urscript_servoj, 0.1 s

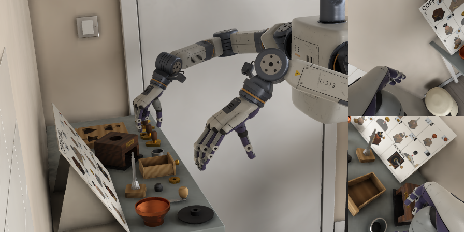R joints 64 71 -70 109 68 -53 21, 549 -313 121, 0 0 -100, 94 35 0, 38, tips 15 9 125, 15 80 125, 6 43 74, -10 41 66, -22 39 59. L joints 70 81 -52 117 74 -76 35, 500 382 271, 0 0 -100, -100 0 0, 96, tips 15 12 123, 21 -106 124, 4 -106 125, -13 -107 122, -28 -104 102. Torso joints 681. Camera 842 1465 747, -20 -93 -31, -97 23 -6
servoj([1.1087, 1.2377, -1.2200, 1.9083, 1.1798, -0.9210, 0.3723]) # right
rq_move(154) # right
set_thumb([0.015, 0.009, 0.125]) # right
set_index([0.015, 0.080, 0.125]) # right
set_middle([0.006, 0.043, 0.074]) # right
set_ring([-0.010, 0.041, 0.066]) # right
set_little([-0.022, 0.039, 0.059]) # right
servoj([1.2174, 1.4210, -0.9129, 2.0463, 1.2994, -1.3347, 0.6115]) # left
rq_move(0) # left
set_thumb([0.015, 0.012, 0.123]) # left
set_index([0.021, -0.106, 0.124]) # left
set_middle([0.004, -0.106, 0.125]) # left
set_ring([-0.013, -0.107, 0.122]) # left
set_little([-0.028, -0.104, 0.102]) # left
set_torso([0.681])

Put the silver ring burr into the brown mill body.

servoj([1.1034, 1.2554, -1.3069, 1.9983, 0.9654, -0.9287, 0.6955]) # right
rq_move(150) # right
set_thumb([0.015, 0.008, 0.125]) # right
set_index([0.015, 0.083, 0.126]) # right
set_ring([-0.010, 0.041, 0.065]) # right
set_little([-0.021, 0.039, 0.059]) # right
servoj([1.2325, 1.4206, -0.9273, 2.0447, 1.3006, -1.3353, 0.6113]) # left
